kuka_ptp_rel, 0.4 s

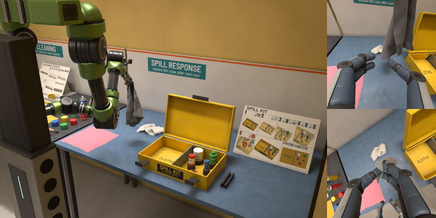R joints -27 15 124 10 -83 135, 570 -1 1242, 53 -8 -85, -39 -91 -16, 0, tips 0 -7 146, 12 3 147, -12 1 147. L joints -14 -33 123 65 -40 33, 442 75 1086, 92 -15 -35, -17 -99 -1, 26, tips 0 21 144, 12 -22 146, -12 -22 146. Torso joints 797. Base. Camera -700 -1067 1736, 78 50 -38, 54 -84 -1

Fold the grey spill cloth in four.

R: PTP_REL {A1 -4.72, A2 4.07, A3 -6.55, A4 -11.73, A5 2.82, A6 9.38}
L: PTP_REL {A1 -13.74, A2 6.82, A3 -3.57, A4 -33.76, A5 11.72, A6 36.48}
L: GRIP(18.0)
L: SET_thumb({thumb_x 0.0, thumb_y 0.3, thumb_z 0.7})
L: SET_middle({middle_x 0.0, middle_y 0.8, middle_z 0.8})
